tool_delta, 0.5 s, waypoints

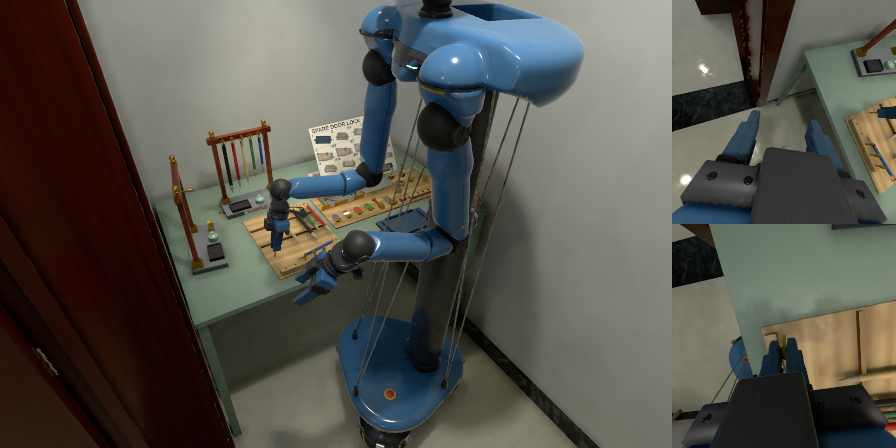R -221 935 1083, -16 98 -13, -48 4 88, 11. L -100 788 736, -66 75 9, 0 -11 99, 62. Base. Camera 1851, -1 61 79, 100 1 0

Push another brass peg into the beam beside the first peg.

R615617431494565499490 L500500500500500500499 B500500500
